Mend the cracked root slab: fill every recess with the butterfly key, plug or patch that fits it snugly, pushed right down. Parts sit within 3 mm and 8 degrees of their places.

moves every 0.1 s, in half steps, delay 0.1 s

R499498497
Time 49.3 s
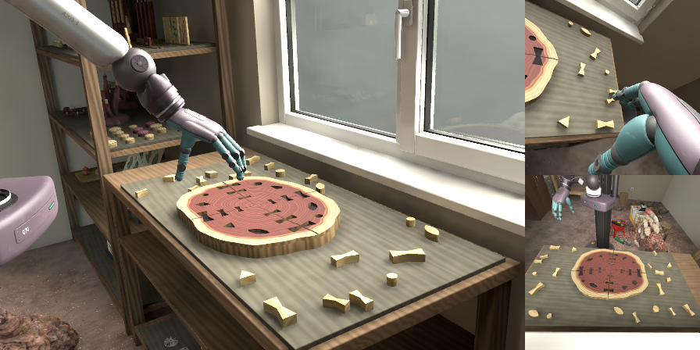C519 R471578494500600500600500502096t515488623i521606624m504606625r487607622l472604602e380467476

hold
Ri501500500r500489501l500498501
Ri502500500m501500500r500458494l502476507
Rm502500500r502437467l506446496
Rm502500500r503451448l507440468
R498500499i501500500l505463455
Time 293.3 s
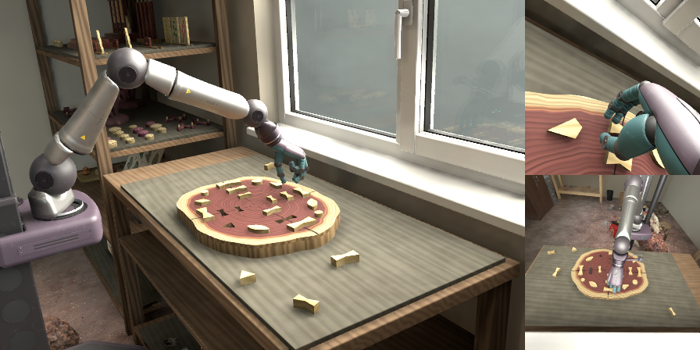C519 R512626620494600503596505529022t515528624i523566625m506566624r490540565l479539559e416535577

R473496637511550498500i500501500
R473496637511552498500e467508635
R472496639510552497500
R472498639510550497500
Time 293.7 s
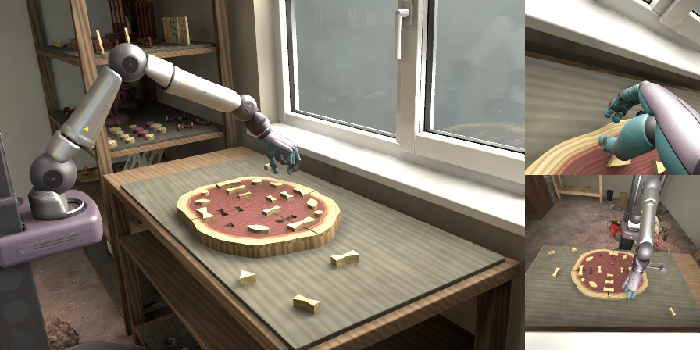C519 R508626645496599511600504498026t515526625i524567625m506567625r490540566l479539560e410534604

R472498639510550495500
R472498639510550495500
R472498639510550495500
R472498639509550493500
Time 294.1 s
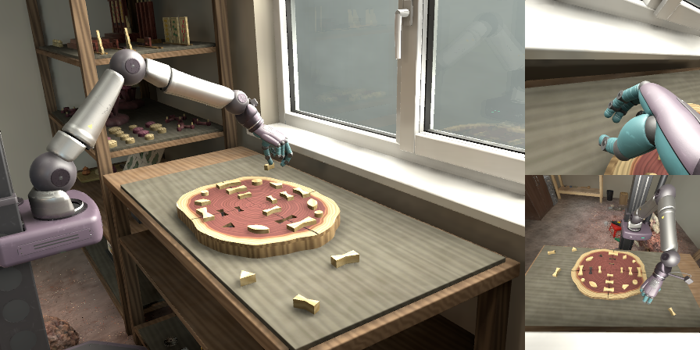C519 R504626665502599516597503474026t515526625i524567625m506567625r490540566l479539560e405538619

R471500634509550493500
R472504628507548492500
R474510614506542494500
R479518594506534496500
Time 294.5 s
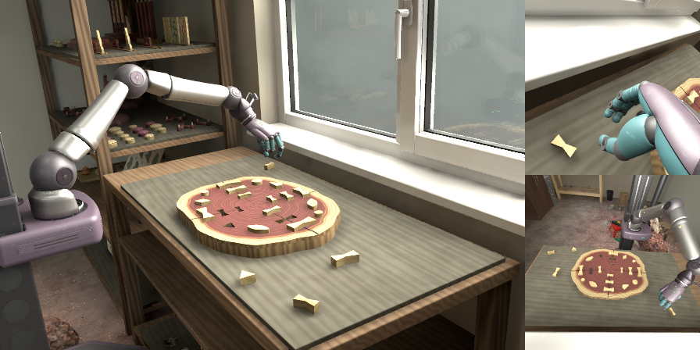C519 R500626687510598518586501449026t515526625i524567625m506567625r490540566l479539560e401550636

R483524571504526495500
R490528545503518497500
R493526527
R496522511
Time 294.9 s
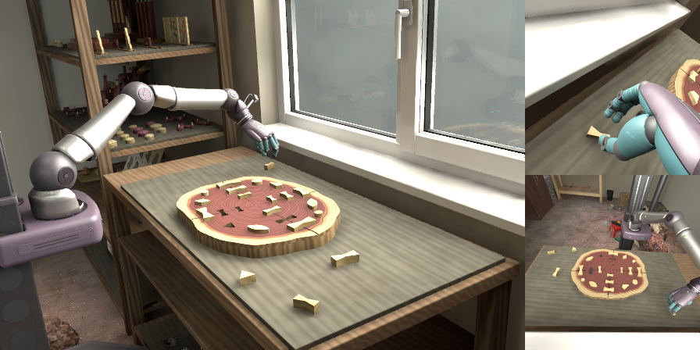C519 R497630699515597518577500437026t515526625i524567625m506567625r490540566l479539560e402564645

R499514504
hold
hold
hold
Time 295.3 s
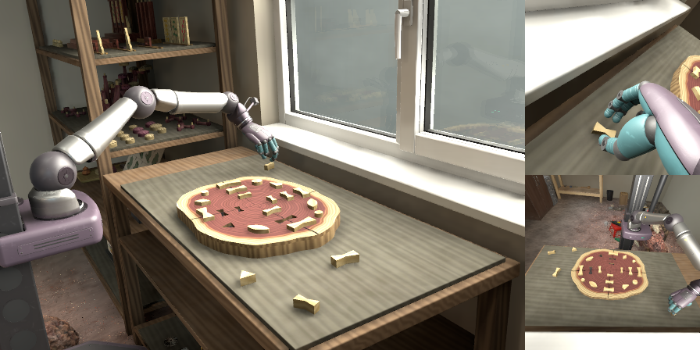C519 R497632700515597519577500436026t515526625i524567625m506567625r490540566l479539560e403567646

hold
hold
R499498496
R500498494
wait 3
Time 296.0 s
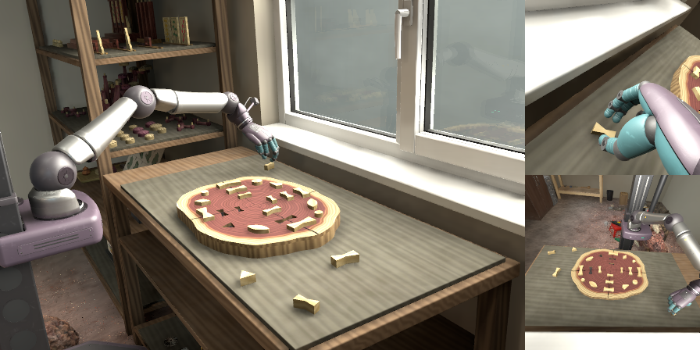C519 R497632700515597519577500436026t515526625i524567625m506567625r490540566l479539560e403567646

hold
R499510497t500506499i500496500m500496500
R499520497
R499530496t500505500i500495500m500496500
R499532496t500503500i500495500m500496500
R501526498t500503500i500495500m500496500
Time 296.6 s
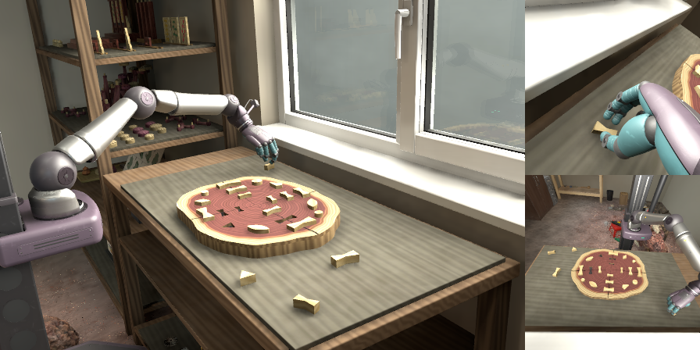C519 R497635700515597519577500436016t515532624i524563625m506563625r490540566l479539560e403568646

R501518498t500504500i500495500m500495500
Ri500495500m500495500
Rt500504500i500495500m500495500
Rt499500500i500499500m499500500
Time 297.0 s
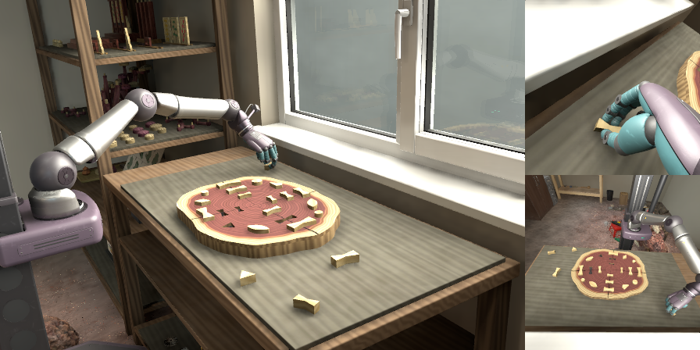C519 R498639700515597519577500436007t515535625i524557626m506557625r490540566l479539560e403570647

Rt500508497i499497498m500498498r500500499l500500499
Rt502517494i498493497m500494497r500500497l500500497
Rt503521492i498490496m500491496l501500497
Rr500500497
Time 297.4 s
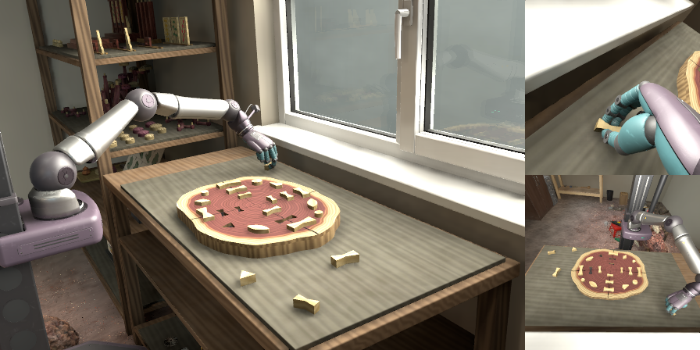C519 R498639700515597519577500436005t515537624i524556625m507557625r490540565l478539559e403570647

R499498497i498489496m499490496r500500497l501501498
Rl501500498
Rr500500497l500500498
R499486497l500500498
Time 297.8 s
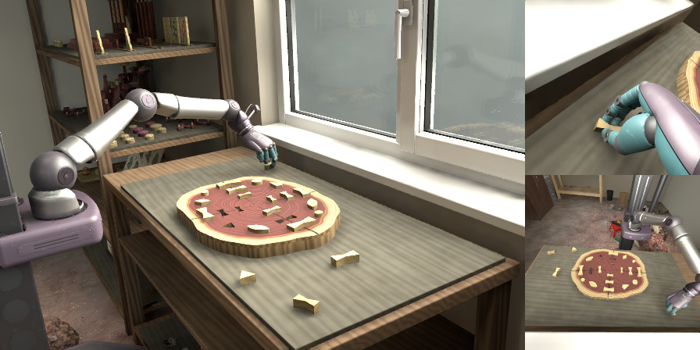C519 R498639700515597519577500436003t515537624i524555625m507556625r490540561l479540555e403570647

R499462497i498490496r500501497l500500498
R498436493
R497420484500498500500m499491495r500501498l500501498
R496424464500492500500
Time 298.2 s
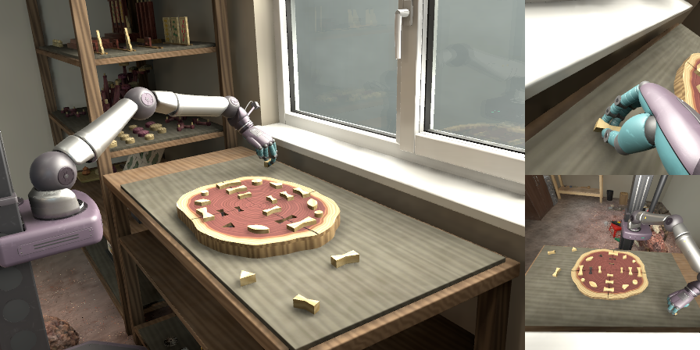C519 R498634700515597519577500436003t515537624i524555625m507556625r490541558l479540553e403568646

R493438442500486500500
R491460416501478498500t503520492r499501499l500501499
R487478393501472498500e464386434
R483492375500468500500
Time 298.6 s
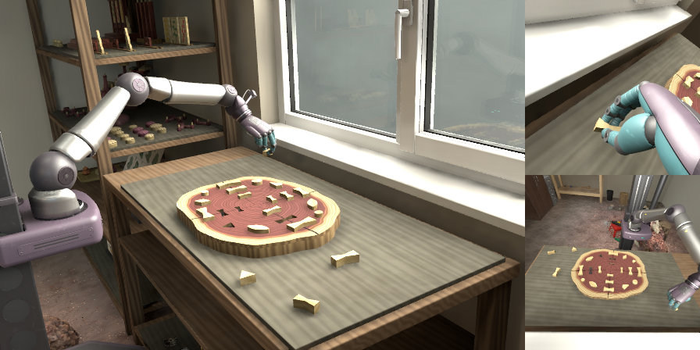C519 R497624690514597520582500443003t515537624i524555625m507556625r490542557l478541551e397550638

R480498366498464499500r500502499
R477500362498464499500
R477500362498464499500
R475500362500464500500
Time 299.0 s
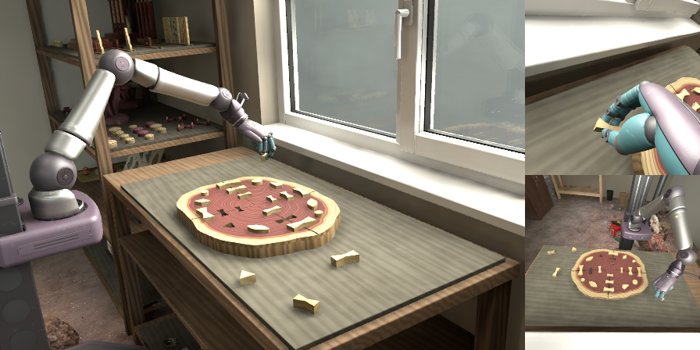C519 R494623669511597522592499460003t515537624i524555625m507556625r490543556l478542551e393534624

R475500362500464500500
R475498362501464498500
R474498363501464498500
R475498368501464498500
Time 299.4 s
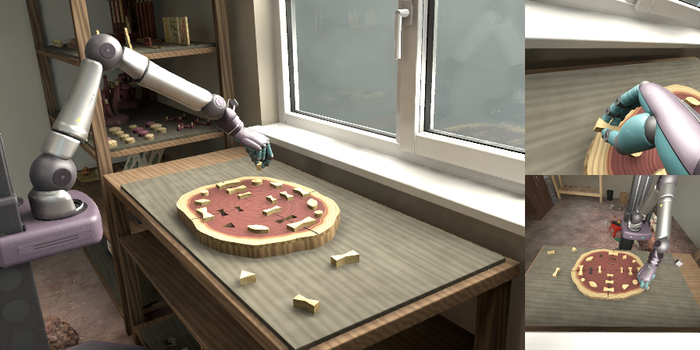C519 R491623650507597523597499477003t515537624i524555625m507556625r490543556l478542551e392526611

R475498374500466500500
R476498383500468500500e504478368
R476498389500472500500e500486375
R476498394499472497500e497492378
